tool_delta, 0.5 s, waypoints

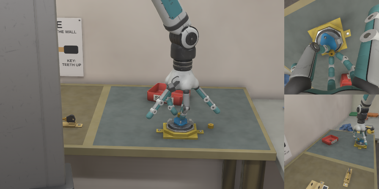R 127 590 1398, -1 100 0, -23 0 97, 25, tips 0 -20 146, 113 -37 129, 12 17 146, -12 16 146, -110 -36 132. Camera 647, 0 35 94, 100 -1 0

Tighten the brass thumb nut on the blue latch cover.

R500500500500500381499t500500500i499500501m500500500r500500500l498499498
